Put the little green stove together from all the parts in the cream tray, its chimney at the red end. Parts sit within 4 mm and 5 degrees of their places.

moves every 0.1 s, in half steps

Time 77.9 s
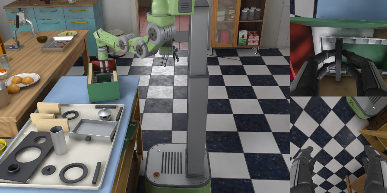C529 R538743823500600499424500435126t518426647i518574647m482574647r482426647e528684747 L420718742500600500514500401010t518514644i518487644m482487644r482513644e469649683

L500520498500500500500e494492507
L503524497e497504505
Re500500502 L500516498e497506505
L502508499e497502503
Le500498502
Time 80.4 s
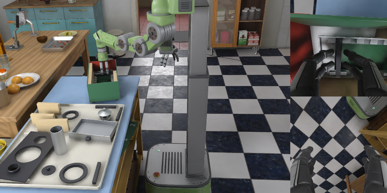C529 R538743823500600499424500435126t518426647i518574647m482574647r482426647e528682747 L419720742501600499514499401023t518519646i518481646m482481646r482520646e468648683

L502478499t500508500i500492500m500492500r500508500
L503456497
L503430497t500503500
L501404496r500501500
L501388496e497450503
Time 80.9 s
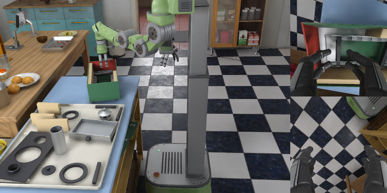C529 R538743823500600499424500435126t518426647i518574647m482574647r482426647e528682747 L419704742501600500514500401038t518527647i518473646m482473646r482527646e469643683

Re500506502 L493394488e492460500
L477416474e483466494
L457450453e473476482
Re500494502 L435478434500502498500e463492473
L423504415500504498500
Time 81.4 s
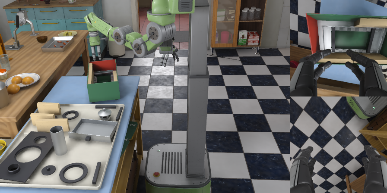C529 R538743823500600499424500435126t518426647i518574647m482574647r482426647e528682747 L409689732501600500513500401038t518527647i518473646m482473646r482527646e464636679

L419512405500504500500
L422514400500504502500
L429514397500504502500
L434514394500504500500
L436514393500504500500
